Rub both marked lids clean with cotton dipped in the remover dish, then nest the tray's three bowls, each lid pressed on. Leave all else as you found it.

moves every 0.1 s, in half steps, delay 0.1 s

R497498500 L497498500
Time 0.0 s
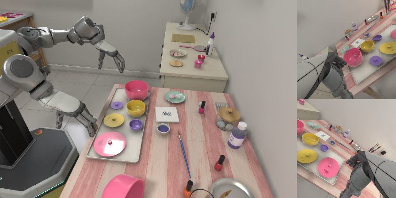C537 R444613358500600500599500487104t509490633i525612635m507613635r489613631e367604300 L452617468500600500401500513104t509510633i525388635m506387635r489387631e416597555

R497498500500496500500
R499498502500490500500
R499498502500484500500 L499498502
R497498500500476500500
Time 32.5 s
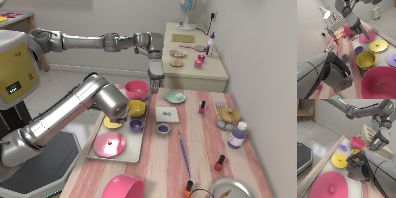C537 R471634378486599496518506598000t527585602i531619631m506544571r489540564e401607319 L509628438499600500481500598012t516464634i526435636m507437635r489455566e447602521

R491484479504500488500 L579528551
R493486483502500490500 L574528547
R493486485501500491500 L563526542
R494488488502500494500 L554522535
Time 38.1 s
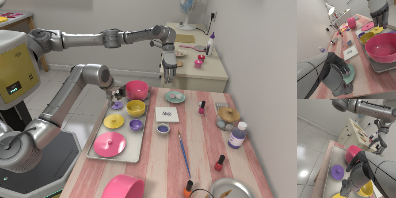C537 R465637423500600500549500587014t516529622i518572624m507547580r489543572e408615332 L529630471500600500481500598039t514477634i526422635m507422635r489457572e446597524

R495514528501506498500 L458456573
R496516519 L466464559
R495514514500502500500 L476472542
R497510508 L483482527
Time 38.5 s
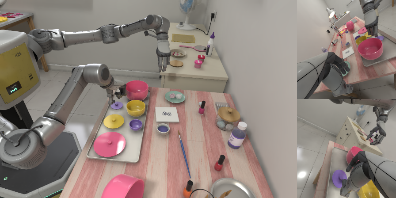C537 R464641431500600500553500585013t516530622i518572624m507547580r489543572e409618336 L520621487500600500481500598039t514477634i526422635m507422635r489457572e440594539

R498504503 L492492511
L496496502
hold
hold
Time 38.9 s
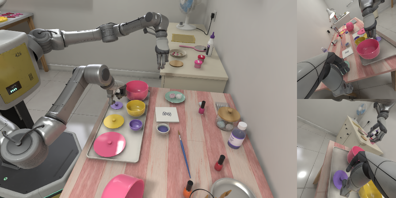C537 R464642432499600500553500585013t516530622i518572624m507547580r489543572e410619337 L519619490500600500481500598039t514477634i526422635m507422635r489457572e438594542

hold
hold
R498498496 L500498497
hold
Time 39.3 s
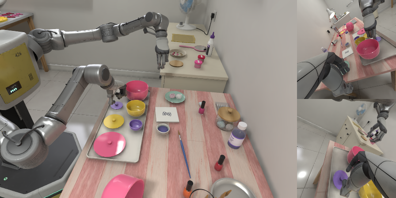C537 R464642432500600500553500585013t516530622i518572624m507547580r489543572e410619337 L519619490500600500481500598039t514477634i526422635m507422635r489457572e438594542

hold
hold
R498510499
R498524499
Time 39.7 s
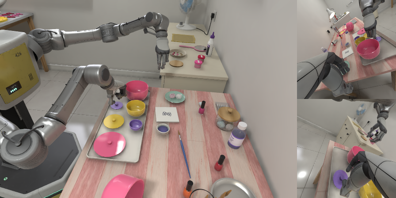C537 R464642431500600500553500585013t516530622i518572624m507547580r489543572e410619337 L519619490500600500481500598039t514477634i526422635m507422635r489457572e439594541

R498530499
R497526498
R496514499
hold
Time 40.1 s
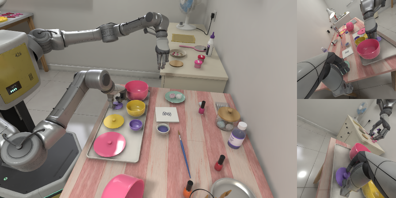C537 R464648431499600500553500585013t516530622i518572624m507547580r489543572e408622337 L519619490500600500481500598039t514477634i526422635m507422635r489457572e439594541

hold
R498498499t500502500i500498500
Rt501505500i501495500
Rt501505500
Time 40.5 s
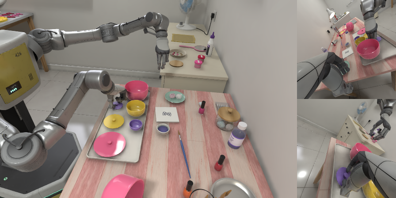C537 R464648431500600500553500585012t516531622i518571624m507547580r489543572e408622337 L519619490500600500481500598039t514477634i526422635m507422635r489457572e439594541

Rt501505500i501495500
Rt501505500i500495500
Rt501505500i500495500
Rt500501499i500499499
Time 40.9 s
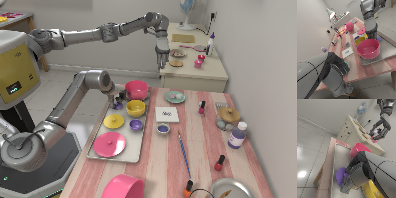C537 R464648431500600500553500585003t517536623i519565624m507547580r489543572e408622337 L519619490500600500481500598039t514477634i526422635m507422635r489457572e439594541

Rt500505498i501494497m500500498r500500498
Rt501510496i502489494m500500496r500500497
Rt501514495i502487493r500500497
R498496499t501513495i502488494m500500496r500500497
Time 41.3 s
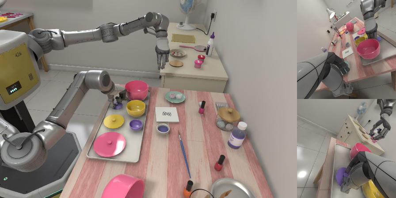C537 R464648431500600500553500585002t517537622i519564623m507547578r489543570e408622337 L519619490500600500481500598039t514477634i526422635m507422635r489457572e439594541

R501480496t501514495m500500497r500500497
R504460491t501513496m500500497r500500497
R512442479501502498500t501513496m500500497r500501497
R522432464500504500500t501513495m500500497r500501497
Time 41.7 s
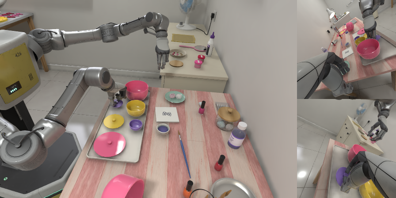C537 R465644430500600500553500585001t518538622i519563623m507547574r489543566e409620337 L519619490500600500481500598039t514477634i526422635m507422635r489457572e439594541

R536434449500506500500t501513495m500500497r500501497
R545446436500506500500t501513495m500500497r500501497
R555468421500508500500t501513495m500501497
R561488413500508500500t500513495r500501498
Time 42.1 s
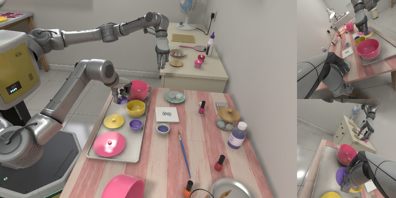C537 R474631419500600500557500582001t518538622i519563623m507547570r489545562e409611333 L519619490500600500481500598039t514477634i526422635m507422635r489457572e439594541

R561506413500508500500t500513495m500501499r500501499
R555516421498508499500t500513495m500501499r500501499
R546530434498508499500t500513495
R536536449t500513495
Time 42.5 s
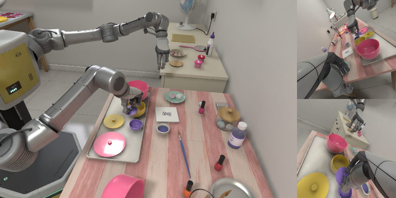C537 R485632403499600500561500579002t518538622i519563623m507548568r489546560e407609329 L519619490500600500481500598039t514477634i526422635m507422635r489457572e439594541

R522534464t500513495
R513526478501502498500t500513495
R505514489t500513495
Rt500513495
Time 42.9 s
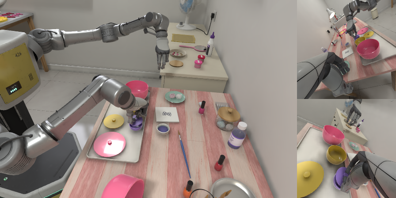C537 R491640395500600501563500578002t518538622i519563623m507549567r489546560e406612328 L519619490500600500481500598039t514477634i526422635m507422635r489457572e439594542

R497498498498500499500t500513495
Rt500513495
Rt500513495
R497506498t500513495
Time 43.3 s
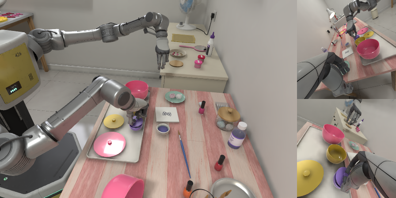C537 R491640395500600500563500578002t518538622i519563623m507549567r489546560e406612328 L519619490500600500481500598039t514477634i526422635m507422635r489457572e439594542

R495512497t500513495
R495516497t500513495
R497512498t500513495
R498506499t500513495
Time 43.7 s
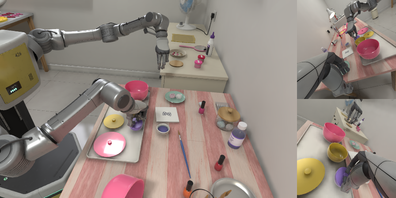C537 R491643394500600500563500578002t518538622i519563623m507549567r489546560e405614327 L519619490500600500481500598039t514477634i526422635m507422635r489457572e439594541

Rt500513495
Rt500513495
Rt500513495
Rt500513495
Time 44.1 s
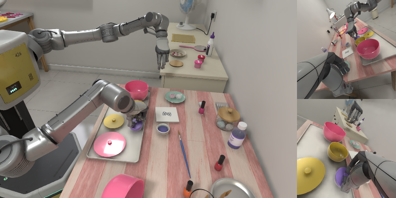C537 R491643394500600500563500578002t518538622i519563623m507549567r489546560e405614327 L519619490500600500481500598039t514477634i526422635m507422635r489457572e439594541

R498502499t500513495
R498508499t500513495
R498512499t500513495
R497514498t500513496i502488495
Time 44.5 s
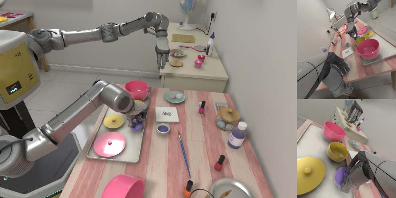C537 R491644394500600500563500578002t518538621i519563623m507549567r489546560e405615328 L519619490500600500481500598039t514477634i526422635m507422635r489457572e439594541

R497518498t500513496
R497520498t500513496
R497520498t500513496 L500498497
Rt500513496
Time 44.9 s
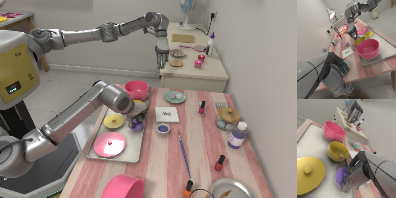C537 R491644394501600500563499577002t518537621i519563622m507549567r489546560e405615328 L519619490500600500481500598039t514477634i526422635m507422635r489457572e439594541

Rt500513496i502489496
Rt501513496i502488495
R497518498t501513497
Rt501514497
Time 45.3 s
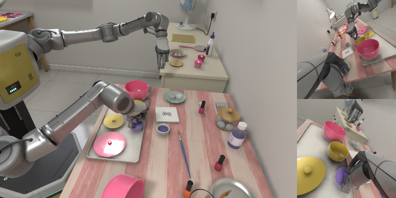C537 R491645394501600500563499577002t518537621i519563622m507549567r489546560e405616328 L519619490500600500481500598039t514477634i526422635m507422635r489457572e439594541

R497516498t501514497
R497502498t501514497
R497488498t501514497
R497474498t501513496
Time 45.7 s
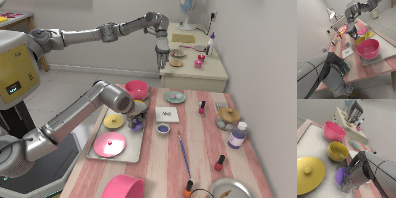C537 R491644394500600500563500578002t518538622i519563622m507549567r489546560e405615328 L519619490500600500481500598039t514477634i526422635m507422635r489457572e439594541

R497458500t501513495
R497444505t501513495
R496438512500502500500t501513495
R498446535500504500500t501513495
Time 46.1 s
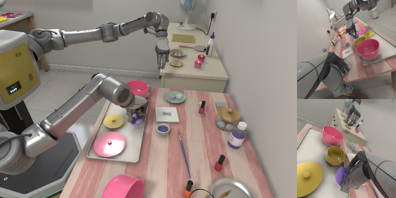C537 R491635395500600500563500577002t518538622i519563623m507549567r489546560e406611328 L519619490500600500481500598039t514477634i526422635m507422635r489457572e439593541

R499462558500504500500t501513495e526472533
R498480577500506500500t501513495e526482540
R497492581500506500500t501513495e526496547
R497498574500506500500t501513495
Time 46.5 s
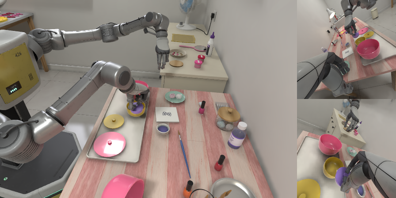C537 R491629405500600500566500575002t518538622i519563623m507549567r489546560e411605333 L519619490500600500481500598039t514477634i526422635m507422635r489457572e439593541

R498500559t501513495
R496502544501502498500t501513495
R497504529501502498500t501513495
Rt501513495
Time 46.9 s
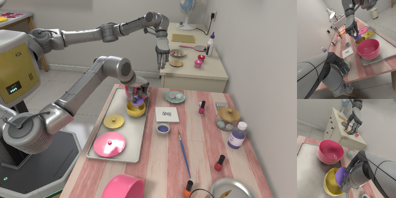C537 R491629420500600500568500573002t518538622i519563623m507549567r489546560e415606341 L519619490500600500481500598039t514477634i526422635m507422635r489457572e439593541

R498500503t501513495
Rt501513495
Rt501513495
R498500496t501513495
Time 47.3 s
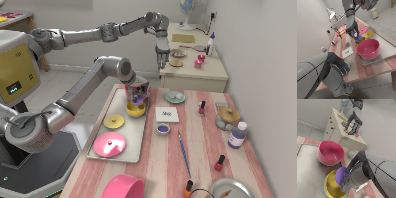C537 R491630421500600500568500573002t518538622i519563623m507549567r489546560e415606343 L519619490500600500481500598039t514477634i526422635m507422635r489457572e439593541

R498514496t501513495
R497528498t501513495
R497538498t501513495
R497540498t501513495
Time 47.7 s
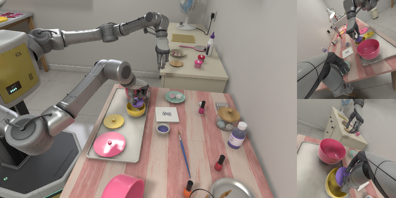C537 R491634421500600500568500573002t518538622i519563623m507549567r489546560e415608342 L519619490500600500481500598039t514477634i526422635m507422635r489457572e439593541

R496534499t501513495
R497526500t501513495
R497520500t501513495
R498516499t501510497i502490496
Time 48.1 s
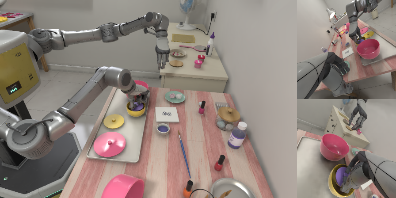C537 R491641421500600500568500573002t518538622i519563623m507549567r489546560e414613342 L519619490500600500481500598039t514477634i526422635m507422635r489457572e439593541

Rt500503499i501497499
Rt500499500i500501500
R497494498
R498490499
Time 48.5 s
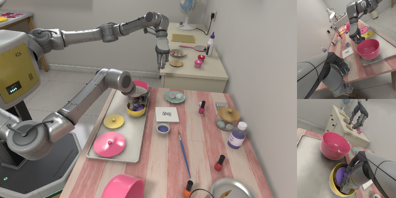C537 R491643421500600500568500573004t517536622i519565623m507549567r489546560e413614342 L519619490500600500481500598039t514477634i526422635m507422635r489457572e439593541

R498486499t500499500i500500499
R497484500t500498500i500501500
R497480498i500502500
R497478498
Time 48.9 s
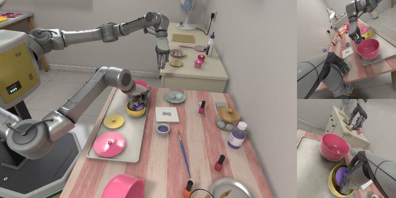C537 R491640421500600500568500573006t517535622i519566623m507549567r489546560e414613342 L519619490500600500481500598039t514477634i526422635m507422635r489457572e439593541

R489474492t499496500i499505500m500499505r500498505
R477474484t499496500m500498508r500497507
R457480467m500499509r500497507
R437488454m500500507r500499506
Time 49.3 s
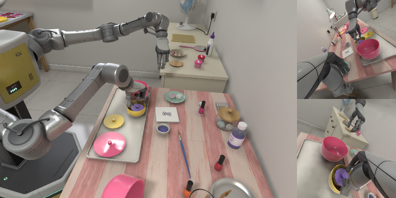C537 R488635419500600500568500573012t516531622i518571623m507547574r489544566e413611340 L519619490500600500481500598039t514477634i526422635m507422635r489457572e439593541

R421496442500498500500t500499500
R416504439m500500503r500501503
R427518447
R445530459500498503500
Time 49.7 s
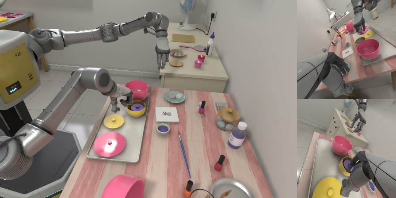C537 R472635407501600500568499573013t516530622i518571623m507547580r489543571e404614326 L519619490500600500481500598039t514477634i526422635m507422635r489457572e439593541

R462532474
R475526483
R486516492
hold
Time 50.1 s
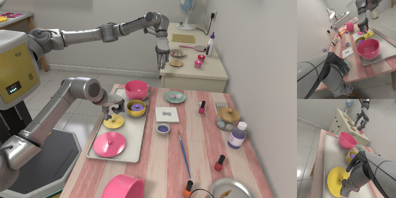C537 R465641402500600500567500574013t516530622i518571623m507547580r489544571e396618318 L519619490500600500481500598039t514477634i526422635m507422635r489457572e439593541

hold
hold
R497512498
R497526498
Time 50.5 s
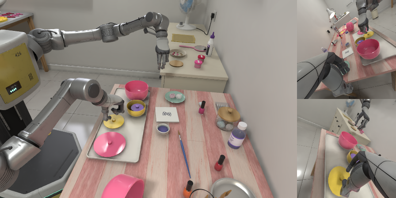C537 R465642402500600500567500574013t516530622i518571623m507547580r489544571e396619318 L519619490500600500481500598039t514477634i526422635m507422635r489457572e439593541

R498530499
R498524499
R498514499
hold
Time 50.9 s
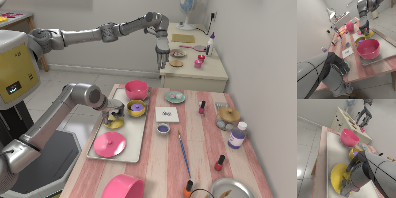C537 R465648402500600500567500574013t516530622i518571623m507547580r489544571e395622318 L519619490500600500481500598039t514477634i526422635m507422635r489457572e439593541

hold
Rt500502500i500499501
Rt501505500i501496501
Rt501505500i501495500
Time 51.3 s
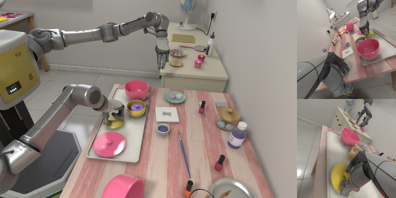C537 R465648402500600500567500574012t516531622i518571624m507547580r489544571e394623318 L519619490500600500481500598039t514477634i526422635m507422635r489457572e439593541

Rt501505500i501494500
Rt501505500i500494500
Rt501505500i500495500
Rt500502499i500497498
